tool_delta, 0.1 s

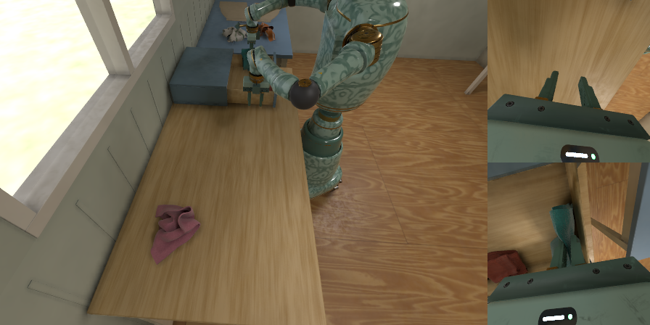R 59 665 1418, 2 99 14, 6 -14 99, 10. L 64 655 889, 0 100 0, 100 0 -5, 40. Base. Camera 813, 1 77 63, 100 -2 0

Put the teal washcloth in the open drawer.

R493478514490500500496 L500500500 B500500500
